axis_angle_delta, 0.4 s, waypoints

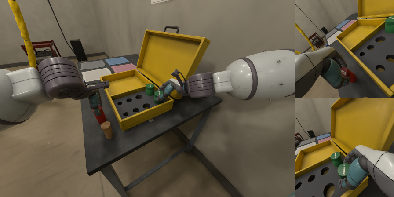R 675 -274 96, 40 53 -75, 80 -61 -1, 62, tips 21 17 153, 30 99 155, 6 99 155. L 683 59 95, 1 0 -100, -100 2 -1, 35, tips 22 -31 152, 30 -86 154, 5 -88 154. Base. Head -22 38. Camera 259 -32 440, 73 -29 -62, -37 -93 0

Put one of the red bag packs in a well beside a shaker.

right position: 0.0 0.0 0.6; gripper: 6.5; thumb: 0.0 -0.2 0.0; index: 0.0 0.1 0.0; middle: 0.0 0.2 0.0
left position: 0.0 0.0 0.0; gripper: 2.0; thumb: 0.1 -1.3 -0.3; index: 0.0 0.9 -0.2; middle: 0.0 0.6 -0.1
